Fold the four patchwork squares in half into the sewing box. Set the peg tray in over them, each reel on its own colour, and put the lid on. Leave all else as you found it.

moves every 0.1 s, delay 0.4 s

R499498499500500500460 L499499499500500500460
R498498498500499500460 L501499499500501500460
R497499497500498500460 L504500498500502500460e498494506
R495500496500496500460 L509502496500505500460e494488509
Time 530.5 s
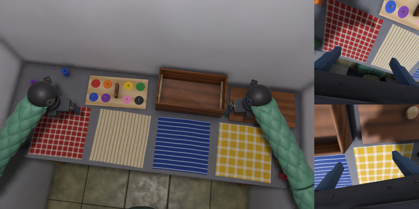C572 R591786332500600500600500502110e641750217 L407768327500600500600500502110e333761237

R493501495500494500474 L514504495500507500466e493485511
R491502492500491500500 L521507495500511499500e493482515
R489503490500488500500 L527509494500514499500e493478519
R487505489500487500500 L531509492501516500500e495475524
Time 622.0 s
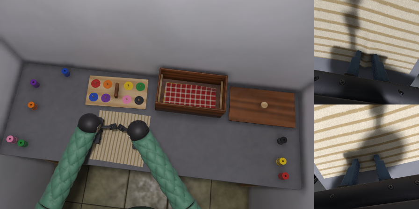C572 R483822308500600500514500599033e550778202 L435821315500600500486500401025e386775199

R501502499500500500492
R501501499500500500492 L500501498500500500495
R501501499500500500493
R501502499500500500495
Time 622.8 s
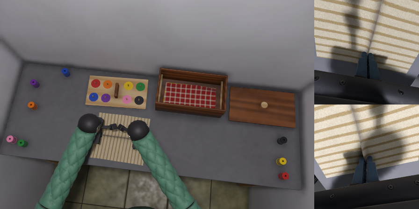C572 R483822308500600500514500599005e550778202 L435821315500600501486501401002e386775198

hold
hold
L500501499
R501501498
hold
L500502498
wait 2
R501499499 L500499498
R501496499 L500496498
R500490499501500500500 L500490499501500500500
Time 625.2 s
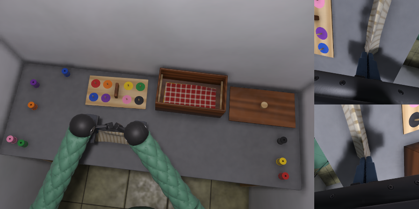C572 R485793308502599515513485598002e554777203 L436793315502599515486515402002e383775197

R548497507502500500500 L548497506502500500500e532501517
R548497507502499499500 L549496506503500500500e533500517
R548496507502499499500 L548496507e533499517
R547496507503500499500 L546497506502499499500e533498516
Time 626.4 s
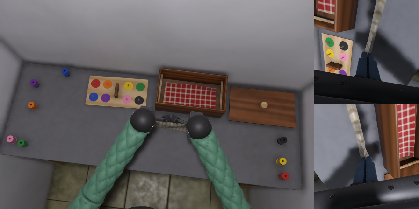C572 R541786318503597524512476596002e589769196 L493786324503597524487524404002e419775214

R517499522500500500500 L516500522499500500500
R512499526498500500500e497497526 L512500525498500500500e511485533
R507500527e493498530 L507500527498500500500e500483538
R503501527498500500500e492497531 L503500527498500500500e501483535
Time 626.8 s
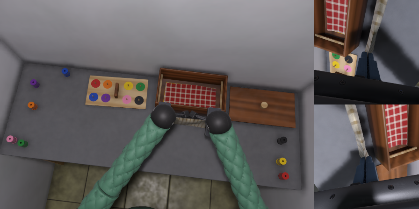C572 R558786324503597526512474596002e599764195 L509786329503596526488526404002e431772221

R502502527498500500500e493496531 L502501527498500500500
R503502526498500500500e492496531 L503502526498500499500
R503504522498500500500 L502505523498500500500
R502507520 L502506520
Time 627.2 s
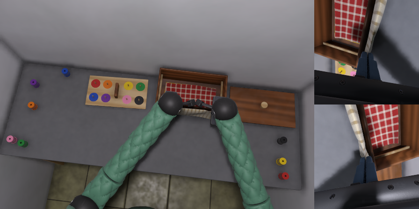C572 R563787335503597523512477597002e599763204 L514787341502597523488523404002e434767232

R501510518499500500500 L502509517499500500500
R501512517 L501512517499500500500
R501512516499500500500 L501514516499500500500
R501514515498500500500 L501514515499500500500
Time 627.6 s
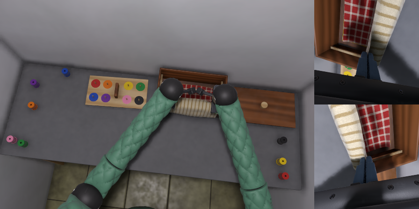C572 R564789346503598519512480597002e596761215 L516789352502598520488520403002e437761242

R501514514 L501513514498500500500
R501514512499500501500 L501514512
R501513511499500501500 L501513511499500500500
R501513510499500500500 L500514509499500500500
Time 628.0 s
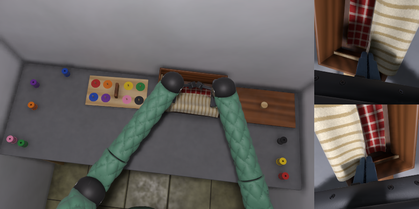C572 R565795354503598517512483598002e594760222 L516795359501598518488518402002e440758248

R500515509 L500515510
R500516509501500499500 L500516510501500499500
R500516510503500499500 L500515509504500499500
R500515509505500499500 L500516508505500499500
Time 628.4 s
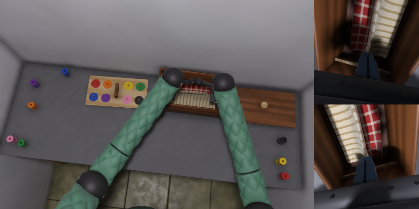C572 R565802360502599515512485598002e591759227 L517802365501599515488515402002e443754252

R500513507507500499500e491503501 L500513507507500499500
R501510506508500499500 L500510507507500499500
R500506506508500499500 L500506505507500499500
R500503505507500499500 L500503505507500499500
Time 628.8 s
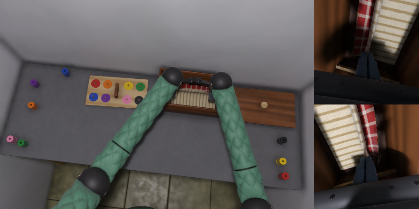C572 R566809364502599517512483598002e589759230 L517810370502598517488518402002e444752255

R499502503 L500502503505500499500
R500500502503500500500 L499500502503500499500
L499499501
R499499499
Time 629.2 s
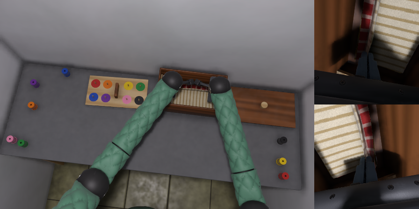C572 R566814367504596527512473596002e588761228 L518814373503596527488527404002e444752254

hold
hold
hold
hold
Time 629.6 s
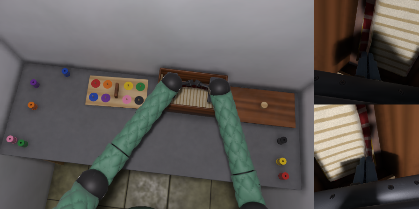C572 R566815368504595530512469595002e587761226 L518815374504595530488530405002e443753253

L498498499
R498497499 L497498499
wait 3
R499498499500500500512 L499498498500500500512
hold
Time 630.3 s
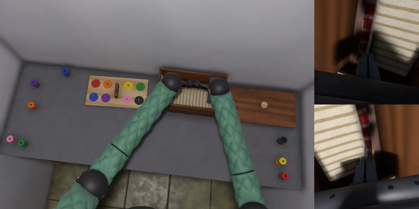C572 R566815368504595530512470595002e587761226 L518815374504595530488530405002e443753253

L499498499
hold
L499498500501500500500
R500498500501500500500 L499498500
R500498502502500499500 L499497501502500500500
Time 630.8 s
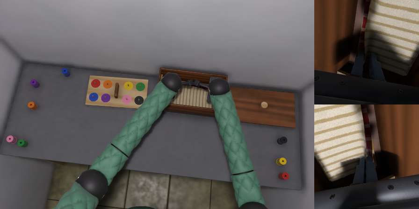C572 R566814368504595530512470595002e587761227 L518815374504595530488530405014e442753253

R500498503503500499500 L500497503503500500500
R499497504503500499500 L500497505504500499500
R500497504504500500500 L500497505504500499500
R500497505504500500500 L499497504503500500500
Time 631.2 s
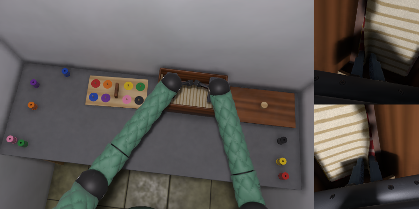C572 R566814368503595530512470595014e587761226 L518815374503595531488531406014e442753253

R500497504504500499500 L500496504504500500500
R500496504503500499500 L500495504504500499500
R500495503503500499500 L499495503503500499500
R500491502 L499491502
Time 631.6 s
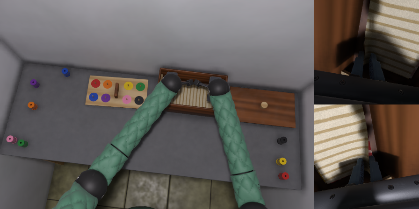C572 R566814370504594535511465593014e587761226 L518814376504593535489536407014e442753253

R499487499500499500500 L500486500500500500500
R499481498498500501500 L500481498499500500500
R499477497498500501500 L499478497498500500500
R499474495497500500500 L498475495497500500500
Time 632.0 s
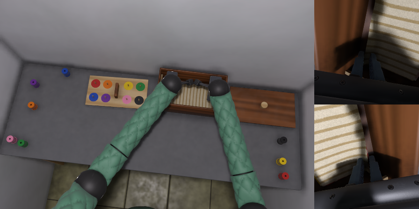C572 R567813372505592539511460591014e587761226 L518813378504592540489540409014e441754253

R499473493496500500500e500496510 L498473493496500501500
R498471491495500500500 L498471491495500501500
R498469489494500501500 L499468489494500501500
R498468487494500501500 L498468487494500501500
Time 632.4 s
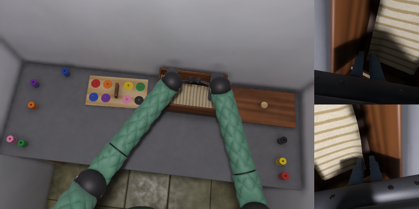C572 R567807372504592538511462592014e589760227 L518807378504592539489539409014e441753253

R497472485494500501500 L498472484494500500500
R497476483495500500500 L497477482495500500500
R497480483495500500500 L497481482495500501500e507499500
R497485484496500500500 L497485484496499501500e507498500
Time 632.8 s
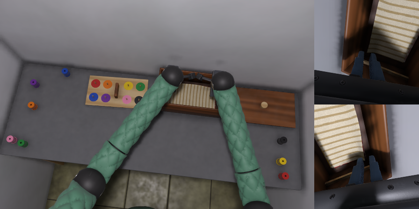C572 R566795369504595532511468594014e591759228 L518795375503595532488532406014e440753255

R498488486497500501500 L498488486497500501500e505498501
R498491489498500501500 L497492490498500500500
R498495493498500500500 L498495493498500500500
R498496496 L499496496
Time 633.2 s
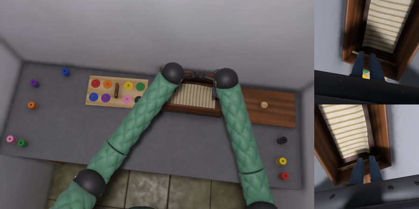C572 R565785362503597524511475596014e594757228 L517785368503597525488525404014e440754254

hold
hold
hold
R500498497500501500534 L495498497500499500534
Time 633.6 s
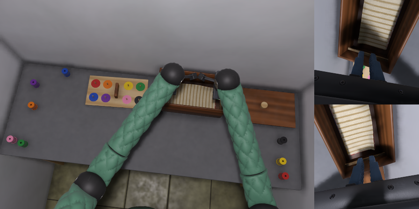C572 R565782358503598521511479597014e595757227 L516782364502598521488522403014e441755252

R502498495500502501500 L491498495500497499500
R504498492501504501500 L485498491501495499500
R506498489502507501500 L478498488502492498500
R509499485502509502500 L470498485502489497500
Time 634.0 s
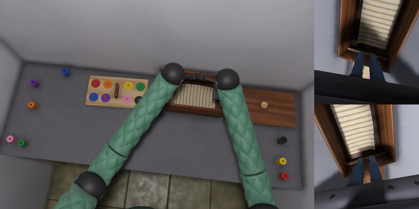C572 R565782358503598521511479597014e595757227 L516782363502598521488521403014e441754252

R511499482502511503500e495508485 L463498481502487497500
R514499479502513503500 L458497478502486497500
R515499478502514503500 L455498478502485497500
R517499477503515503500 L454498478502484496500
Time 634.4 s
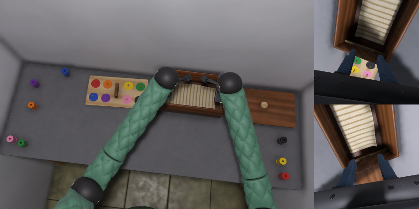C572 R567782354503598522519478596048e595759224 L509782360502597523498523403048e437758248

R518500476503515503500 L453499477502484496500e486515469
R518500475503515503500 L454499477502484497500
R518500475503515503500 L453500478502484497500
R517500475503516503500e490509478 L453501479502485497500
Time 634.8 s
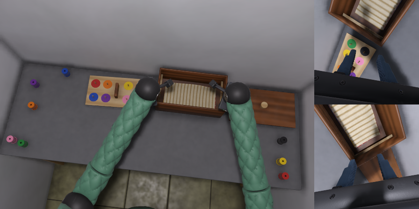C572 R574782346502597525538476589048e595762214 L492781351502596526520525405048e428766235

R518500475502516503500e488509478 L452502480502485497500
R518500475502515503500 L454502481502484496500
R519501476503515503500 L458502482502483496500
R521503474503516504500 L457503482503482496500
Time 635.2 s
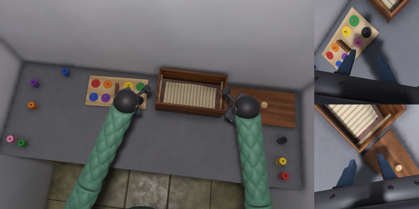C572 R582782336503596529558475577048e594766201 L472781341501595530542527413048e421773220

R521502475503516503500 L458503483503483497500
R521502476503516503500 L455504483502482496500e500504473
R518503477503515503500 L456504484502482496500e502504475
R519503477503515503500 L454504483503482496500e500503474
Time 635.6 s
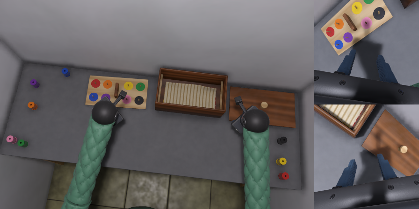C572 R590783325505595531576476561048e589769189 L454782333499595533563526427048e416777206

R519502478503515503500 L453505483503483497500e499503475
R519503478502515503500 L453505483502483496500
R519504478502516503500 L453505483502482496500
R520504478503516503500 L454505483503482497500
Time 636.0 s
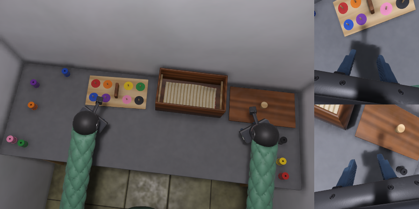C572 R599785315507594534589478541048e584772178 L435784326496593536581524447048e415779193

R521504477503516503500e480505488 L453506482503482497500
R521504477503515503500e481504490 L453505482502483496500
R520505477503515503500e482504491 L453506482502483496500
R521505477503515503500e483503491 L453505483503482496500
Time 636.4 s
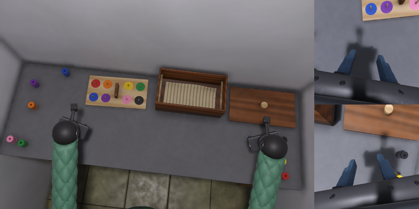C572 R608787306511593535597482519048e578774170 L416787319492592537593520470048e415780182

R521505477503515503500 L454505483503482496500
R522505476503516503500 L452505483503482496500
R522505476502516503500 L452506482502482496500
R521504478502515503500 L454506482502483497500
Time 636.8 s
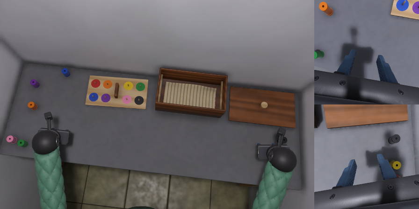C572 R617789297514592537599487496048e569776164 L396789312488592538599515495048e416780173

R521505478503515503500 L453505482502483497500
R519505479503513503500 L456505483502484497500
R517504481502512503500 L459504484502484497500
R514503484502510502500 L466504487502487497500
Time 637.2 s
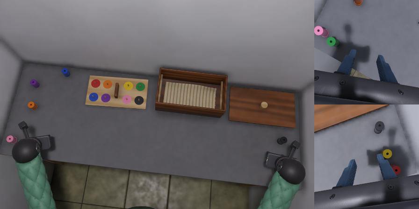C572 R627792288517591537596492473048e562777160 L376792304484591538597508522048e418780169

R511501488501508501500 L473502490502490498500
R506500491501506501500 L482501493501493499500
R503499495501504500500 L489501495501496499500
R501499497 L494501497
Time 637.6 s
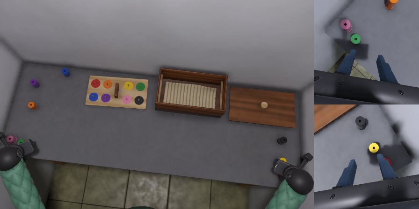C572 R635794280520591537590498455048e557777158 L359794298480591536590503544048e419780167

L497500498500499500500
hold
hold
hold
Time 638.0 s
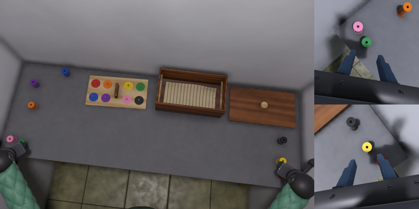C572 R637795277521591536586500449048e554778158 L353795295478591536586500551048e420780168

hold
hold
L499500499
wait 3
R500501500 L499501500
R501503501 L499504501
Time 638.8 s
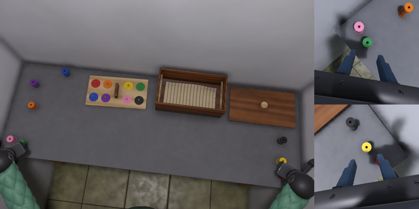C572 R638795277522591536586500449048e554778158 L352795295478591536585500552048e420780168

R501507503 L498508503
R502510504 L496512504
R503516506 L495516506
R504519508500500500500 L494521508e500500508
R505523509 L493524510
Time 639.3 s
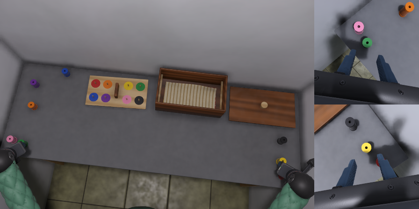C572 R638797277522591536586500449048e554778158 L352797296478591536585500552048e420780168

R506526510e500502513 L493527510
R506525509 L493525510
R504522508 L494522509
R504517507500500500500 L495518507
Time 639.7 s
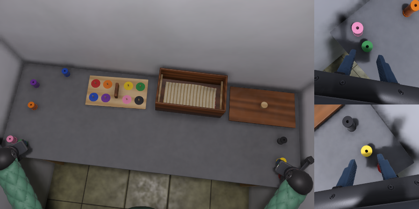C572 R640804280522591536586500449048e555778160 L350805299478591536585500552048e419780170

R503513505 L496515505
R502507503 L497509503
R500505501 L498505501
hold
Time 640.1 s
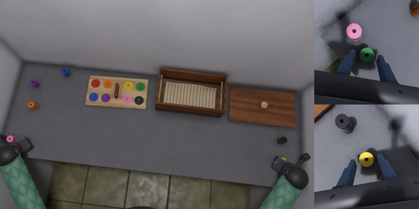C572 R642816285522591536586500449048e555778164 L347815304478591536585500552048e418780173

hold
L499499500
hold
hold
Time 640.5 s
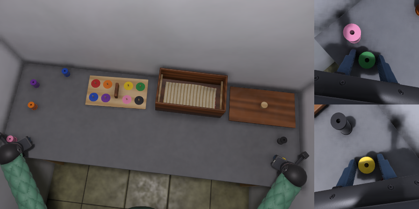C572 R643819286521591536586500449048e556778166 L347819305478591536585500552048e417780174

hold
L499499499500500500479
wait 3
L500498499
L500495499
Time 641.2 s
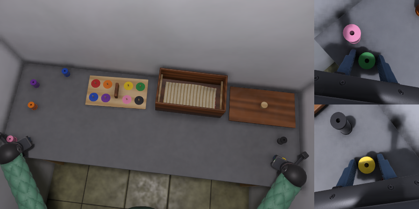C572 R643819286521591536586500449048e556778166 L346819305478591536585500552042e417780174

L499489499
L499483499
L499476499
L501470500
L507467504500501500500
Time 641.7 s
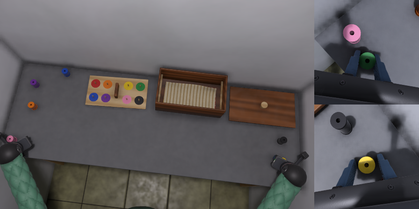C572 R643819286521591536586500449048e556778166 L347819305478591536585500552030e417780174

L517470509500503500500
L528479515500505499500
L538488520500506499500
L542495522500507500500
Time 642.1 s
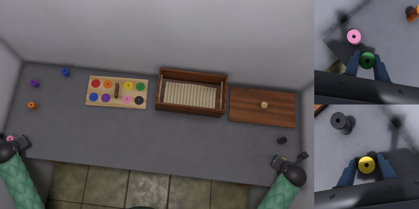C572 R643819286521591536586500449048e556778166 L347809305478591536585500552030e416780175

L545498523500508500500
L546499523500507500500
L545499523500507500500
L545499523501508499500
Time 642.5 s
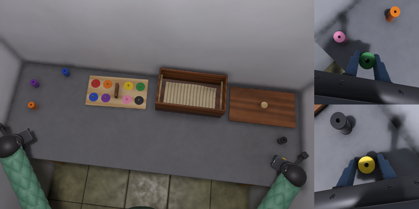C572 R643819286521591536586500449048e556778166 L358800311481591537589500547030e419780179

L545499524501508499500
L545499523500507500500
L545499523500507500500e517496518
L546498524501507500500e513496519
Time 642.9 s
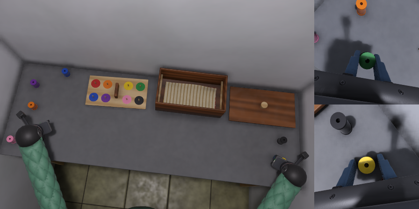C572 R643819286521591536586500449048e556778166 L377800322484591539593501537030e425780184

L545498524501507499500e492499517
L545499523500507499500e489499518
L544499522500508500500
L545498522500508500500
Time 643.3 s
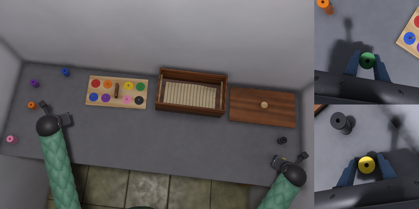C572 R643819286521591536586500449048e556778166 L397800332489591541596500526030e431779190

L546498523500507499500e509495524
L547497524500507499500e493496527
L546498523500508500500e492495527
L544499523500508500500e503493527
